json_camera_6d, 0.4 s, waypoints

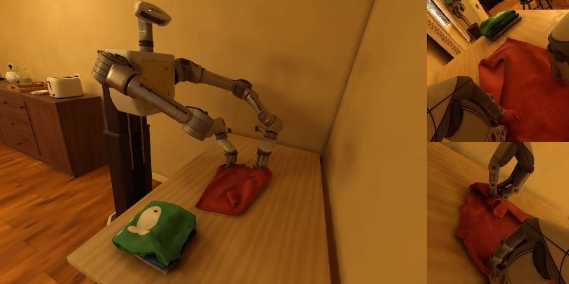R 90 128 1091, -5 93 36, 58 32 -74, 0, tips 18 48 131, 27 59 136, 6 58 134, -11 54 132. L 242 124 1020, -8 92 39, 44 -31 84, 0, tips 19 -50 130, 25 -66 136, 6 -64 135, -11 -60 131. Base. Camera 1313, 8 -92 -39
{"right": {"position": [0.090, 0.128, 1.091], "rotation": [0.810, -0.170, 0.562, 0.584, 0.323, -0.745], "gripper": 0.000, "thumb": [0.018, 0.048, 0.131], "index": [0.027, 0.059, 0.136], "middle": [0.006, 0.058, 0.134], "ring": [-0.011, 0.054, 0.132]}, "left": {"position": [0.242, 0.124, 1.020], "rotation": [-0.895, -0.236, 0.379, 0.439, -0.314, 0.842], "gripper": 0.000, "thumb": [0.019, -0.050, 0.130], "index": [0.025, -0.066, 0.136], "middle": [0.006, -0.064, 0.135], "ring": [-0.011, -0.060, 0.131]}, "base": [0.000, 0.000, 0.000]}

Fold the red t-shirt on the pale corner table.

{"right": {"position": [0.090, 0.128, 1.092], "rotation": [0.810, -0.170, 0.562, 0.584, 0.323, -0.744], "gripper": 0.000, "thumb": [0.020, 0.070, 0.120], "index": [0.022, 0.042, 0.128], "middle": [0.006, 0.051, 0.131], "ring": [-0.011, 0.055, 0.132]}, "left": {"position": [0.270, 0.108, 0.996], "rotation": [-0.905, -0.230, 0.358, 0.417, -0.318, 0.851], "gripper": 0.000, "thumb": [0.020, -0.068, 0.121], "index": [0.023, -0.048, 0.128], "middle": [0.006, -0.056, 0.131], "ring": [-0.011, -0.059, 0.132]}, "base": [0.000, 0.000, 0.000]}
